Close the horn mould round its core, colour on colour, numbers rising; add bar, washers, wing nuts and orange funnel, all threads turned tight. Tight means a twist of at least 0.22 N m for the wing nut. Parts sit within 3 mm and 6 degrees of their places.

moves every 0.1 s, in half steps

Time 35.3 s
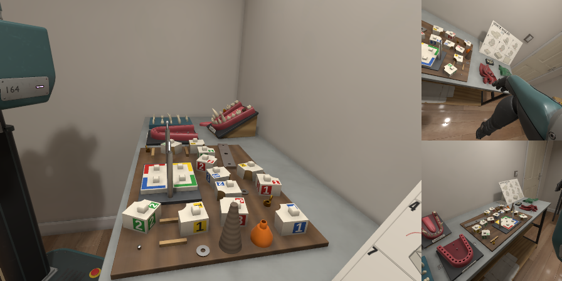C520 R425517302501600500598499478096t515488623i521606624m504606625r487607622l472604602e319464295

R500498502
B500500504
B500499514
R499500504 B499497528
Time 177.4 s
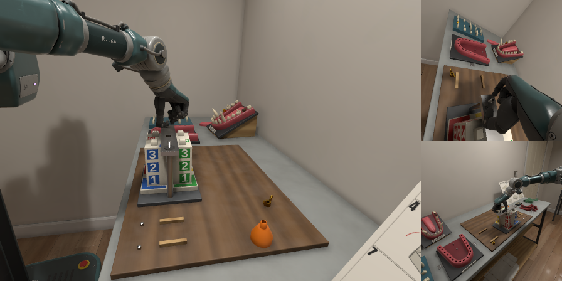C520 R475549403500600500540500592016t517525607i517569607m506543573r490540564l478539556e434492306

R507464495500508500500m500500501r500500502e494486497
R522462485500516500500l501500502
R538478473500526500500
R552502463500536500500
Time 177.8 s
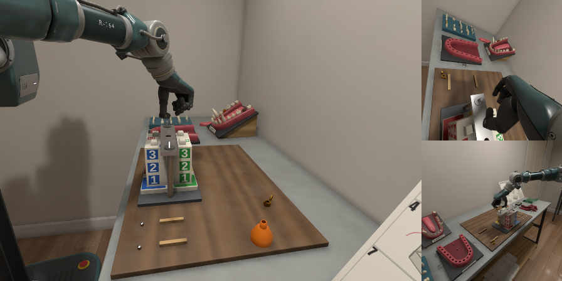C520 R480542400500600501550499586016t517525607i517569607m506543574r490540566l479539559e433489305

R561518459500542500500l500500501
R567524456500546500500
R570526454498548498500
R570526454498548498500
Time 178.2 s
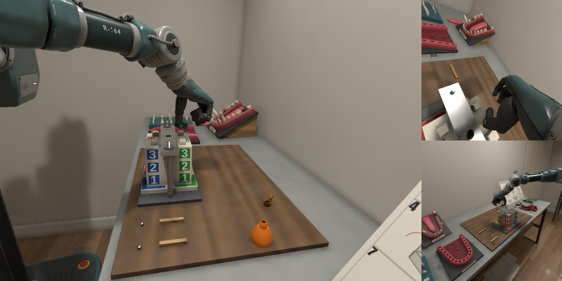C520 R495547390500600501576500565016t517525607i517569607m506543574r490540566l479539560e432491304

R570526454500548500500e512500512
R570526454500550500500e514494514
R570522454498550498500
R570524454498548498500
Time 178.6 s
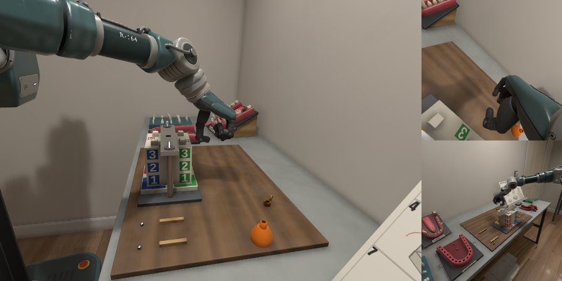C520 R511553379500600501595500533016t517525607i517569607m506543574r490540566l479539560e436491308

R570526452498548498500
R570526454500548498500
R570524454500548498500
R570524454498548500500e534502544
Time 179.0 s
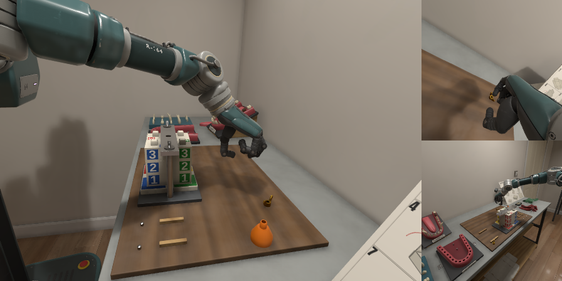C520 R527559369500600501600500497016t517525607i517569607m506543574r490540566l479539560e442492314

R565528457498546500500e537504550
R559534460498542498500
R543546468498532498500
R527558482500520500500
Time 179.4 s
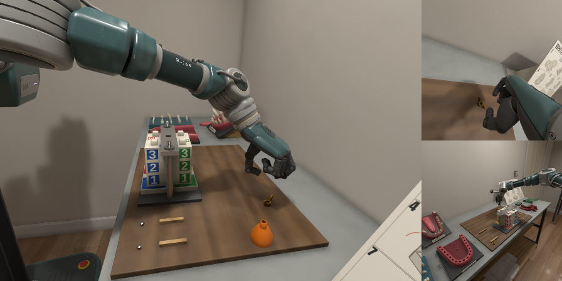C520 R540565361500600501595500469016t517525607i517569607m506543574r490540566l479539560e449495324

R511558492500510500500
R503542496
R498522500
hold
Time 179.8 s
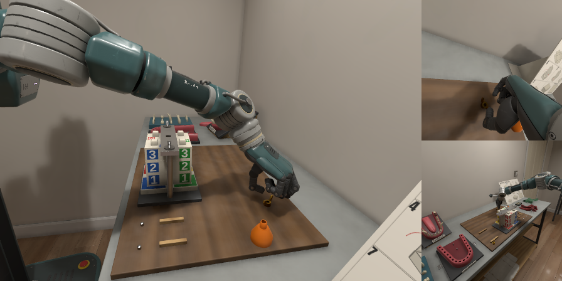C520 R543576358500600501593500463016t517525607i517569607m506543574r490540566l479539560e451500328

hold
hold
hold
hold
R497514504t501505499i501495500
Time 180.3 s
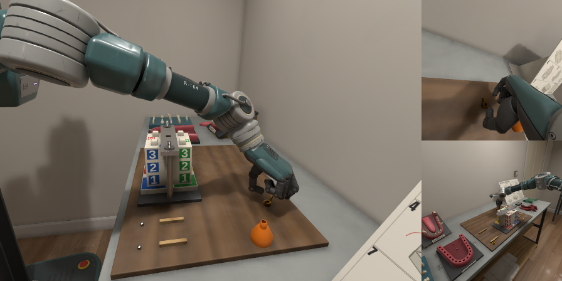C520 R543577358500600501593500463016t517525607i517569607m506543574r490540566l479539560e451500328

R497530506500498498500e506512511
R497536506500496498500
R498528502t500502500i500495500
R496516499
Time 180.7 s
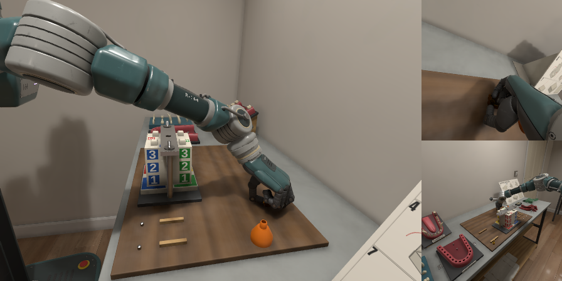C520 R543584359501600501593499464008t517530606i518562608m506543574r490540566l479539560e452502329

Rt500502500i500495500
Rt500503500i500495500
Rt500503500i500495500
R498498502t500499500i500499500
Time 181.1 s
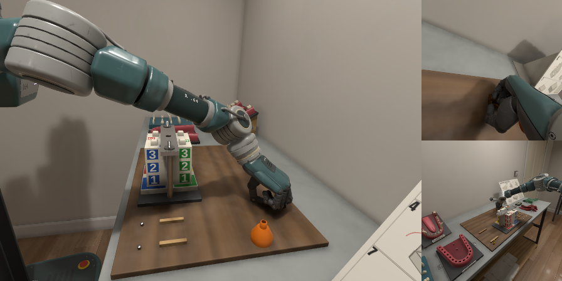C520 R543584359501600501593499464004t517532607i518559608m506543574r490540566l479539560e452503329

Rt501502498i501497498m500500499r500500499l500500499
R496498501t501505497i501495497m500500497r500500497l501500497
R496486501t501507496i501494496
R498472502t500506498m500500497r500500497l501501497
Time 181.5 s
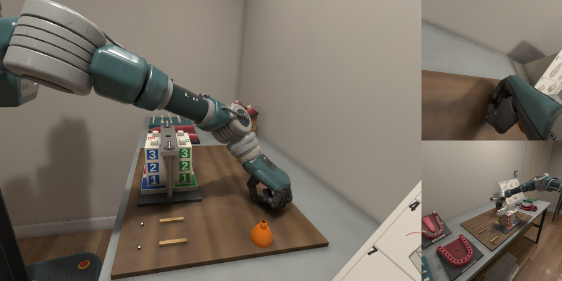C520 R543582359501600501593499464003t518533606i518559608m506543572r490540564l479539557e451502329

R496456501500496500500t500507497i501492496m500500497r500500497
R488448502500488500500m500500497r500500497l500500498
R478456501500472500500m500500497r500500497l500500498
R469468501498456500500e474484458
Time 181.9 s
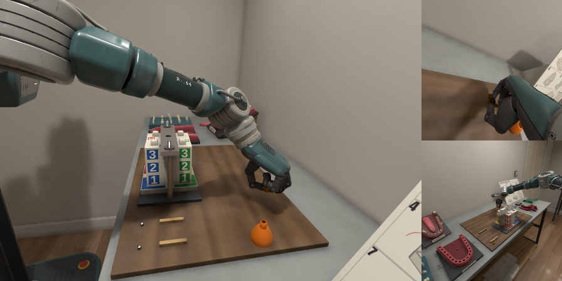C520 R540573359501600501598499479003t518533606i518559608m506543568r490540560l479540554e448498323

R463472502500444500500i502491496m500500497r500501497l500501498e465484450
R455472503500434500500
R451472503500430500500m500500497r500501498l500501498
R453472505500428500500
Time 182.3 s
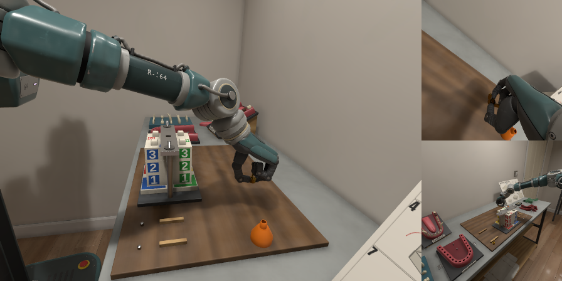C520 R531568359501600500596499527003t518533606i519558608m507543565r490541557l478541552e440496312

R453472505500428500500m500501498r499501499
R453472505502428500500
R453472505502428502500
R453472505500428502500m500501499r500501499
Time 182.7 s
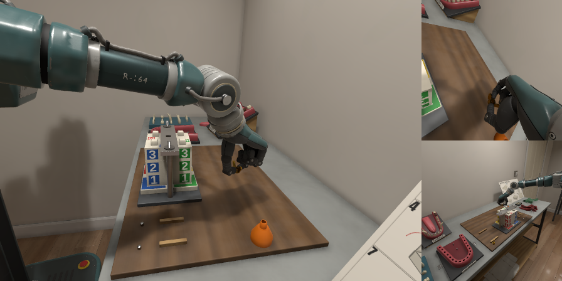C520 R521562360501600500569499573003t518533606i519558608m506544563r490542557l478541552e434499305

R451472505500428500500e496502497
R451472505500428500500
R451472505500428502500
R451472505500428502500
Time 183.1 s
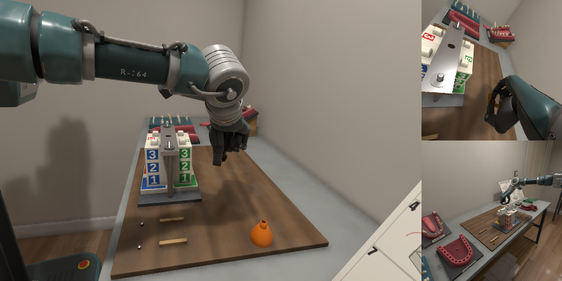C520 R511556360502600500522499598004t518533606i519558608m506545562r490542556l478541551e434499305

R451472505500428502500
R451472505499428504500
R453472505499428504500e522490526
R453472505500428502500e524488526
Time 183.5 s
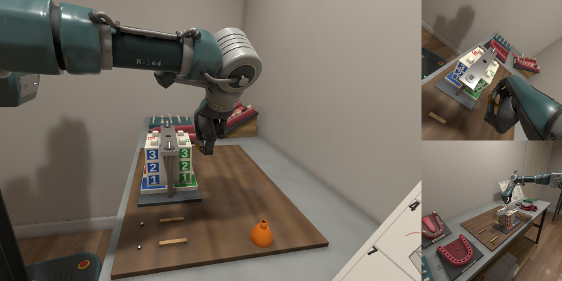C520 R502550361501600501469499595004t518533606i519558608m506545562r490542556l478541551e437498308

R451472503498428502500e521492523
R449472502498428502500e521490523
R451472505498428502500
R453472505498430502500
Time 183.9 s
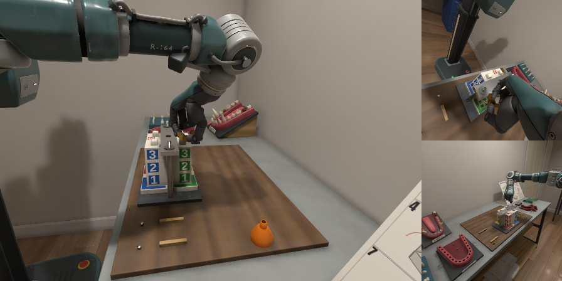C520 R493545362501600501429500571004t518533606i519558608m506545562r490542556l478541551e440496312

R455474503498434502500
R459478502498440502500
R465488503498450502500
R473500504498464502500
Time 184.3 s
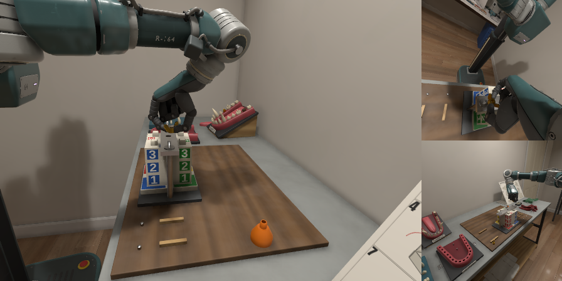C520 R484541362501600500405501530004t518533606i519558608m506545562r490542556l478541551e442495314

R484514502500480502500e503498505
R492520501500492502500
R496514501
hold
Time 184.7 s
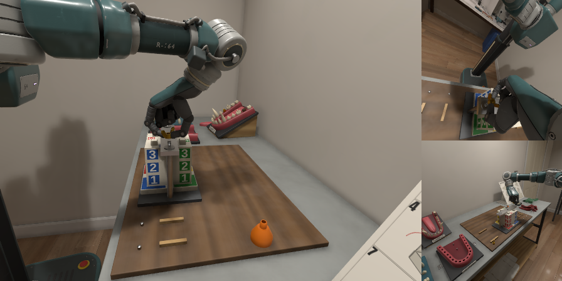C520 R482544362500600500403500524004t518533606i519558608m506545562r490542556l478541551e442495315

hold
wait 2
R500506500
R500512500
R498512502
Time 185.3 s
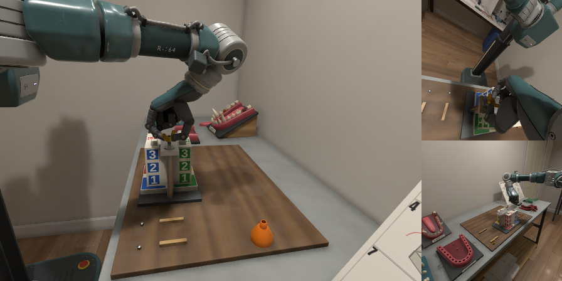C520 R483546362500600500403500524004t518533606i519558608m506545562r490542556l478541551e442495315

R498510502
hold
hold
Rt501506497r500501499
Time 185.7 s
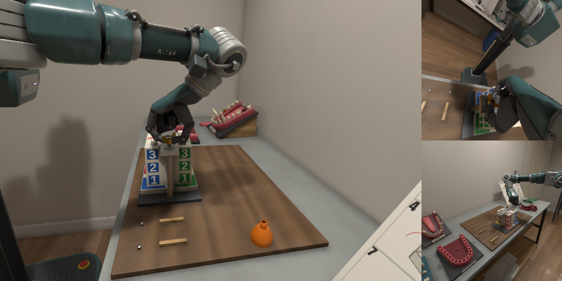C520 R483547362500600500403500524004t518533606i519558608m506545562r490542556l478541551e442496315

hold
R496500501
R496506501
R496512501
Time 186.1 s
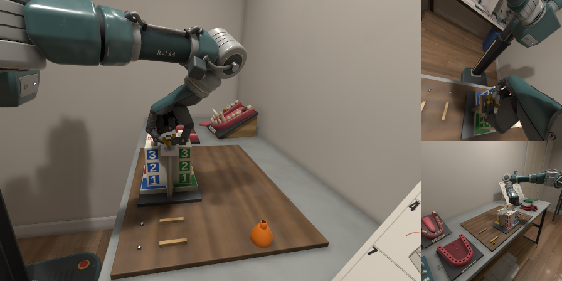C520 R483548362500600500403500524004t518533607i519558608m506545562r490543556l478541551e442496315

R498508502
R498504502500504498500
R498504502500528498500
R500504502500558500500
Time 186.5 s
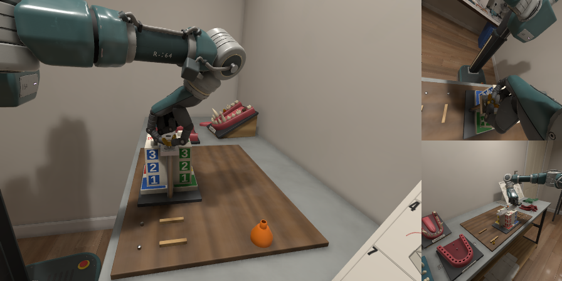C520 R483548362501600501407500538004t518533606i519558608m506545562r490543556l478541551e441497313

R500504502500582500500
R500504500500596500500e446502445
R500504500500604500500
R500504500500600500500
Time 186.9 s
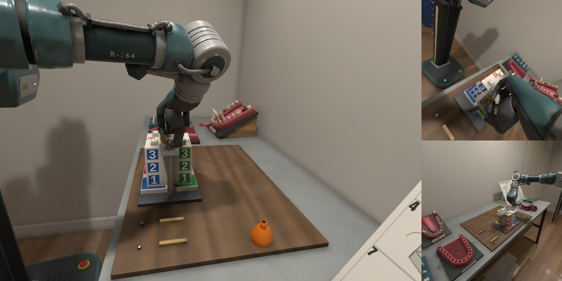C520 R484548362500600500454500589004t518533606i519558608m506545562r490543556l478541551e431498303

R498502500500564500500
R498502502500524500500
hold
hold
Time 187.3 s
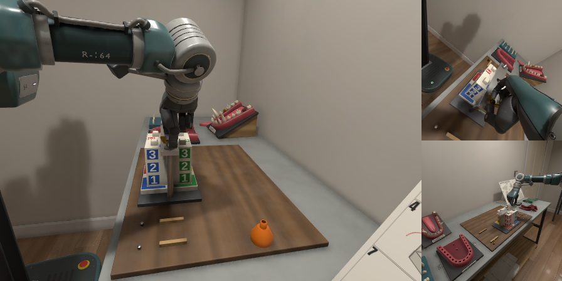C520 R484548362500600501472499596004t518533606i519558608m506545562r490543556l478541551e425499298

Rt501505498i501494497
Rt500502499i500498499
Rt500499500i500501500
Rt500498500
Rt500497500i500502500
Rt500497500i500503500
R496500501t499494501i499507500m500499502r500499501l500499501
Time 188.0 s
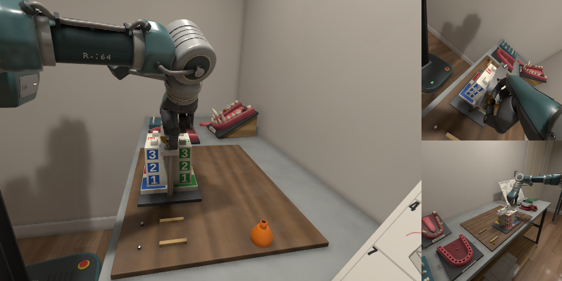C520 R484549362500600501472499596008t518530606i519560608m506545562r490543556l478541551e425499298

Rt499489500i498512500m500499505r500499502l500499504
Rt497487501i497515500m500499506r500498506l500499503
Rt497485508i497517507m500500506r500499504l501499506
Rt498486514i498517515m500500506r500499507
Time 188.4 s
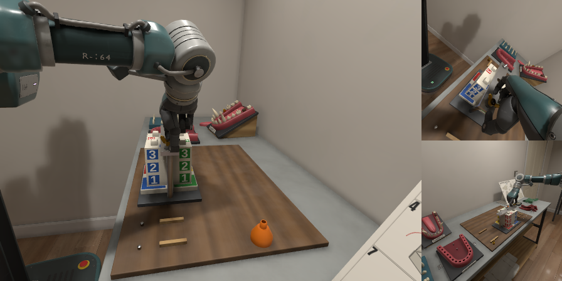C520 R484549362500600501472499596030t515515609i516577610m506544569r490541561l478540555e425499298

Rt500485515i499515516m500500502l501499504
Rt502490509i500514511m500500504r500499503
Ri500516505r500500502
Ri500519501r500500501
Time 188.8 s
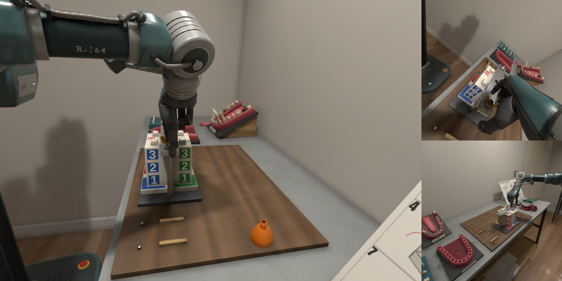C520 R484546362500600503472497596048t516501624i515583626m506544574r490540565l479539559e425498298

Rt499500500i500517499
Ri501514498
hold
R498514502i501502499
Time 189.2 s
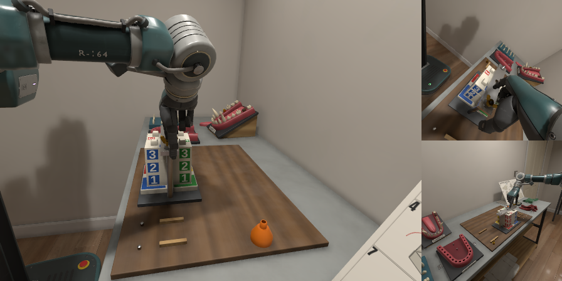C520 R484547362500600504472496596057t515501624i515601625m506544574r490540566l479539559e425499298

R498502502i501498500
R498488502i501495501
R498476502i501493501
R496470499i500494501
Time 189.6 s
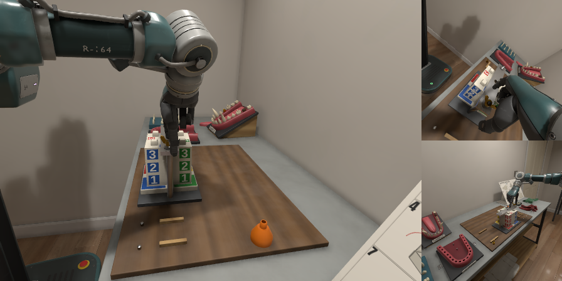C520 R484545362500600501472499596055t515501624i516598625m506544574r490540566l479539559e425498298

R502480486
R510492473498500500500i499498500
R521498467498500500500
R525500469
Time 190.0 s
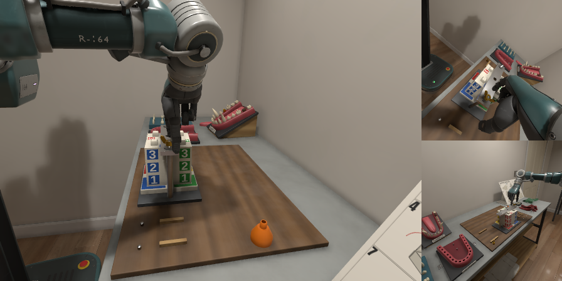C520 R487542357500600500472500596053t515501624i515594625m506544574r490540566l479539559e425498298

R515500482
hold
hold
hold
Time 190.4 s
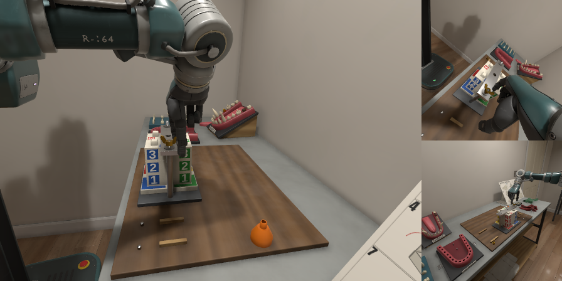C520 R489542354500600500472500596053t515501624i515593625m506544574r490540566l479539559e426498299

R506498487
R512500472
R507500467
R495500469
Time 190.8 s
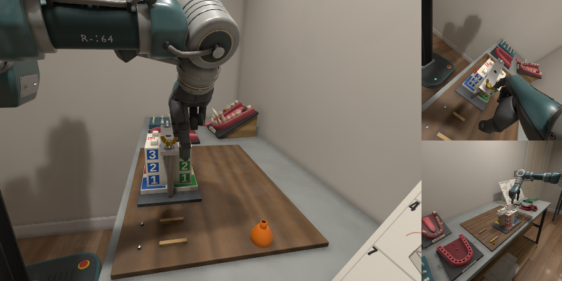C520 R491542350500600500472500596055t515501624i515597624m506544574r490540566l479539559e426498299

R484498473i501495501
R477498480
R471498490i502494501
R468500499i502495501
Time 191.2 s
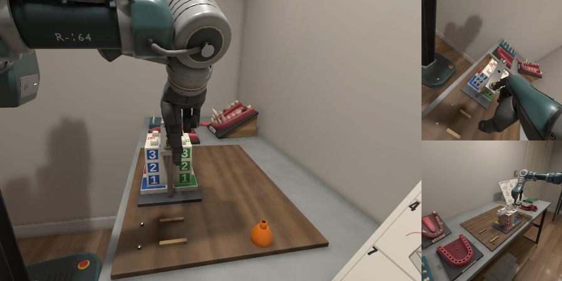C520 R487542345500600500472500596053t515501624i514593625m506544574r490540566l479539559e422499296

R468500511
R473500520i501499501
R484498528
R493498531i501503500
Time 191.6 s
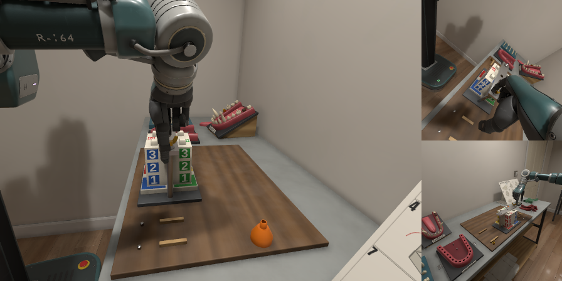C520 R482543348500600500472500596050t515501624i515588626m506544574r490540566l479539559e419499294

R505500531i501505499
R514500526i500507499e520490515
R524500518i499508499
R529498508i498508499
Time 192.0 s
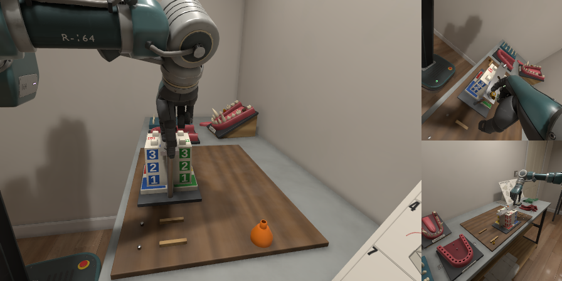C520 R485543353500600500472500596052t515501624i518591626m506544574r490540566l479539559e423498297

R529500496
R524498486i497502499
R515498478i496499499
R506498473i496496500
